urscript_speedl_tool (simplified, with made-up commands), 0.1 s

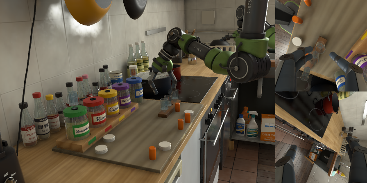R 502 231 1512, -24 65 72, -21 -76 62, 126, tips 0 -75 146, 12 74 147, -12 74 147. L 92 337 1132, 0 100 0, -100 0 6, 44, tips 0 31 146, 12 -30 146, -12 -30 146. Base. Camera 460, -2 28 96, 100 6 0

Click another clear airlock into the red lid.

right: speedl(in_tool([0.000, 0.000, 0.000, 0.00, 0.00, 0.00]), a=5)
right: rq_move(0)
right: set_thumb([0.000, 0.000, 0.000])
right: set_index([0.000, 0.000, 0.000])
right: set_middle([0.000, 0.000, 0.000])
left: speedl(in_tool([-0.005, -0.005, 0.005, 0.00, 0.00, 0.00]), a=5)
left: rq_move(165)
left: set_thumb([0.000, 0.000, 0.000])
left: set_index([0.000, 0.000, 0.000])
left: set_middle([0.000, 0.000, 0.000])
set_base([0.000, 0.000, 0.00])
